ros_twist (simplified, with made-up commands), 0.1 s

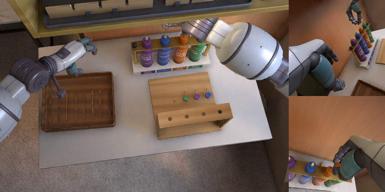R 835 -151 286, 3 0 -100, 96 -26 3, 12, tips 22 42 152, 31 74 154, 6 76 154. L 756 235 268, 23 -21 -95, -71 63 -31, 67, tips 22 -14 153, 30 -102 155, 6 -102 154. Base. Camera 263 77 1195, 33 -4 -94, -13 -99 0

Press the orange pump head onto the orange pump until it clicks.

right_twist: {linear: {x: 0.006, y: 0.000, z: -0.001}, angular: {x: 0.02, y: -0.02, z: -0.27}}
right_gripper: {position: 0.000}
right_thumb: {thumb_x: 0.000, thumb_y: -0.014, thumb_z: 0.010}
right_index: {index_x: -0.001, index_y: 0.014, index_z: 0.004}
right_middle: {middle_x: 0.000, middle_y: 0.000, middle_z: 0.000}
left_twist: {linear: {x: 0.000, y: 0.000, z: 0.000}, angular: {x: 0.00, y: 0.00, z: 0.00}}
left_gripper: {position: 0.067}
left_thumb: {thumb_x: 0.000, thumb_y: 0.000, thumb_z: 0.000}
left_index: {index_x: 0.000, index_y: 0.000, index_z: 0.000}
left_middle: {middle_x: 0.000, middle_y: 0.000, middle_z: 0.000}
cmd_vel: {linear: {x: 0.000, y: 0.000}, angular: {z: 0.00}}
